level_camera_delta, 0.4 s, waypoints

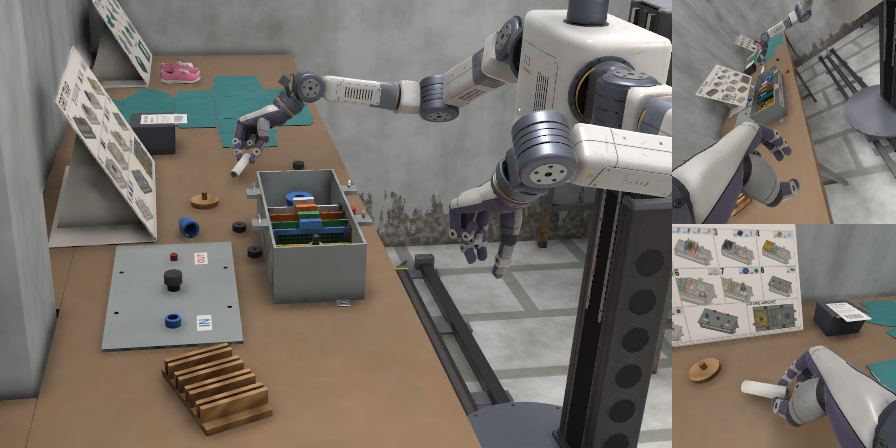R -192 701 1971, -20 82 -54, -94 -1 33, 7, tips 15 30 124, 16 60 125, 7 44 66, -9 41 58, -21 40 53. L 221 532 1101, -1 100 0, 43 0 -90, 35, tips 15 -22 125, 24 -71 125, 6 -72 126, -10 -40 66, -21 -39 59. Base. Camera 752, 1 40 92, 100 -3 0

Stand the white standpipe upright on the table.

R496463490551491484493t502514496i502487495m500500498r499501498l500501499 L500500500500500500501t500500500i500499500m500500500r500500500l500500500 B500500500
